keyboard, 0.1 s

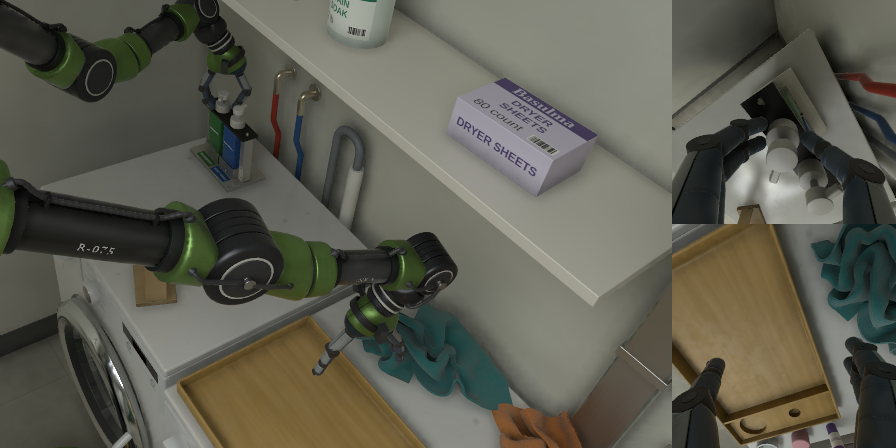R 189 949 703, 0 100 0, 93 0 36, 126, tips 0 -75 146, 12 74 147, -12 74 147. L -129 918 1389, -1 100 -1, 100 1 -1, 37, tips 0 27 145, 12 -26 147, -12 -26 147. Base. Camera 1086, 10 67 73, 99 -15 0

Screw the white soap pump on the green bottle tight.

L> q11 z3 thumb 0 -2 0 index 0 3 0 middle 0 3 0
